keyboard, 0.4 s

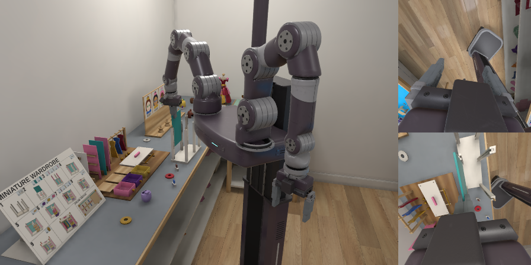R -148 589 1691, 5 99 14, 94 0 -34, 3. L 274 578 790, 0 100 0, -69 -1 72, 94. Base. Camera 867, 0 38 93, 100 1 0

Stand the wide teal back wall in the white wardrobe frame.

R> a1 f57 w1 x3
